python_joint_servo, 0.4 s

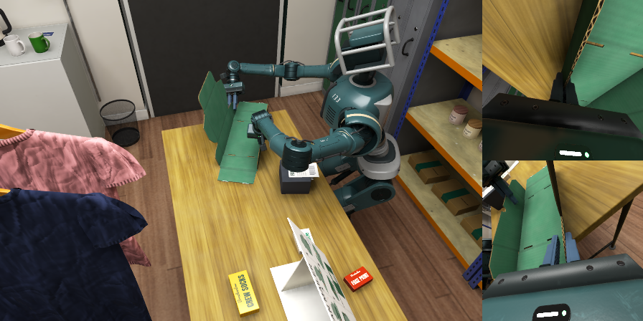R joints 66 29 -50 57 113 -87 -60, 571 -115 850, -12 83 -54, 97 -1 -24, 13. L joints 114 48 -116 118 -68 53 -30, 403 105 849, 3 -42 -91, 100 1 2, 2. Torso joints 250. Base. Camera 274 1269 1884, 13 -70 -70, -99 -17 -2
right.servo_j([1.147, 0.502, -0.871, 1.002, 1.972, -1.526, -1.046])
right.gripper.move(0.013)
left.servo_j([1.994, 0.836, -2.031, 2.053, -1.183, 0.927, -0.523])
left.gripper.move(0.002)
torso.move(0.250)
base.move(0.000, 0.000, 0.000)

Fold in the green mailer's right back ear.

right.servo_j([1.207, 0.580, -0.914, 0.978, 1.935, -1.568, -1.129])
left.servo_j([1.988, 0.843, -2.032, 2.055, -1.184, 0.919, -0.527])
left.gripper.move(0.000)
